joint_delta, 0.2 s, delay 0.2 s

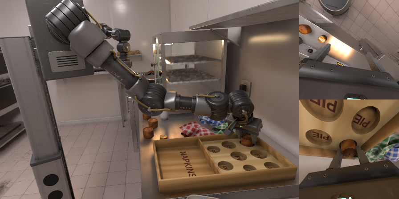R joints 37 4 46 62 -10 -77 -52, 659 -467 49, 48 15 -87, -30 95 0, 43. L joints 97 51 -106 126 -79 -2 164, 417 325 224, 0 0 -100, 0 100 0, 110. Torso joints 945. Base. Camera 32 -913 456, 39 87 -30, 90 -43 -7

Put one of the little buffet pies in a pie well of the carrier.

R500500501501499499500512 B500500500
